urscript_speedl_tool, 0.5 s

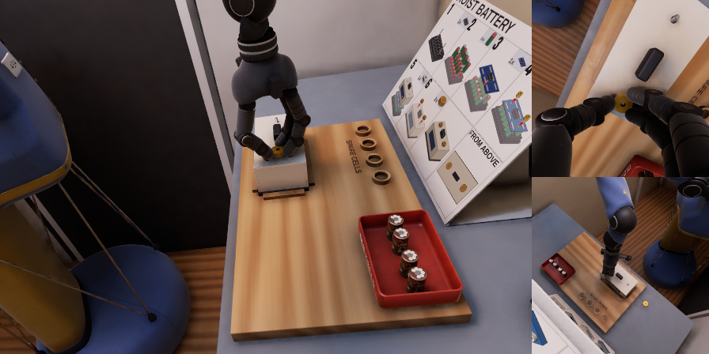R -40 394 555, 1 100 0, 90 -1 44, 13, tips 0 -18 176, 15 17 177, -15 18 177. Base. Camera 515, -9 64 76, 99 15 0

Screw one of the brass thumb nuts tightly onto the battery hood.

speedl(in_tool([0.002, 0.001, -0.001, 0.01, 0.00, 0.81]), a=5)
rq_move(222)
set_thumb([0.000, -0.023, 0.007])
set_index([0.000, 0.015, 0.002])
set_middle([0.000, 0.022, 0.007])
set_base([0.000, 0.000, 0.000])
